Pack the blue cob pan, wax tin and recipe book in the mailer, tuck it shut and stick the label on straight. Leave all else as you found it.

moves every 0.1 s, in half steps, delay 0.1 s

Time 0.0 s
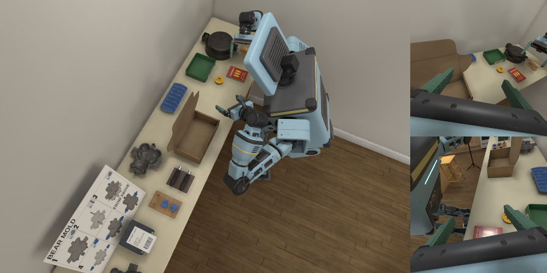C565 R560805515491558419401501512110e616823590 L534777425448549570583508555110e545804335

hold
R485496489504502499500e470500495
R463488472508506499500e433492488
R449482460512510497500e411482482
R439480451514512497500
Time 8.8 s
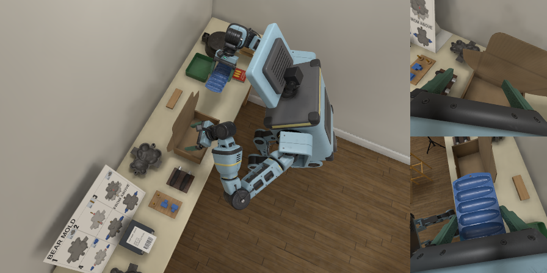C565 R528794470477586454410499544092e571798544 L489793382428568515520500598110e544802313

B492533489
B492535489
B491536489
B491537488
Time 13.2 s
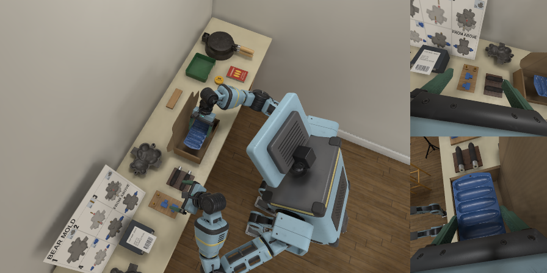C565 R501826406480586453409501541092e582810448 L478793316433568529540500592110e518803239

hold
R493522500
R490550500498500501500
R493564500
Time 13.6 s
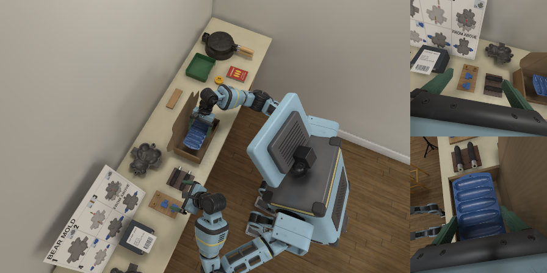C565 R500828406479586453409500541092e582811448 L479793316433568530540500592110e518802239

R500562503
R503556500
R502546499
R500532500
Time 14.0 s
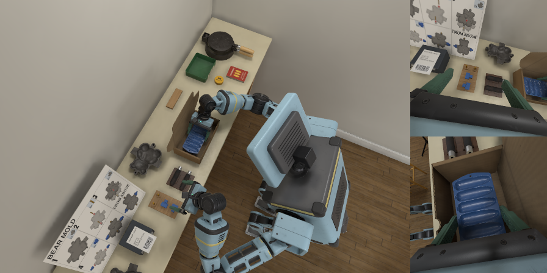C565 R500843406479585453409500541092e584819448 L479793316433568530540500592110e518803239

R500524500500500500512
R500510500
hold
hold
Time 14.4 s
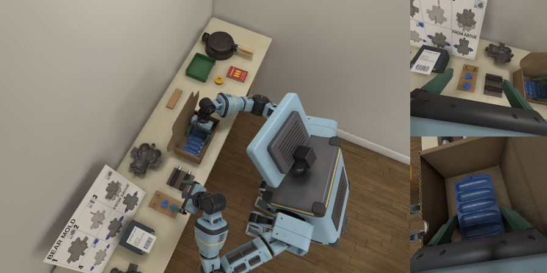C565 R499847406478585453409500541104e585821448 L479793316433568530540500592110e518802239

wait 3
R500502500
R500504500
hold
hold
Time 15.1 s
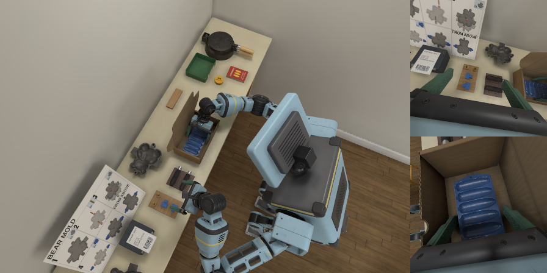C565 R499848406479585453409500541104e585821448 L479793316433568530540500592110e518803239

hold
R501468502
R501432502
R501408502
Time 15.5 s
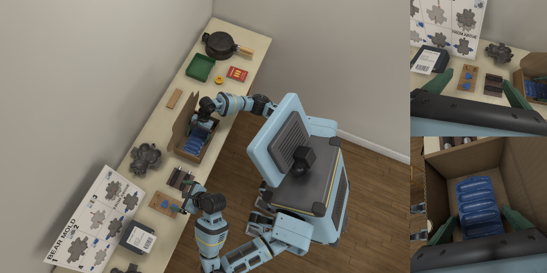C565 R499841406478585452409500541104e584817448 L479793316433568530540500592110e518803239

R504406509500502500497
R514424539498514501497
R527454572498524501500
R535484594498530501500
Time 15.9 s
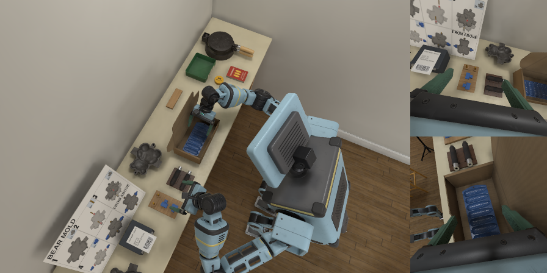C565 R503825415473585455413499550101e587810453 L479793316433568530540500592110e518803239

R537502600498534504500
R537510600498536504500
R537508600500536503496
R535508601498536501500
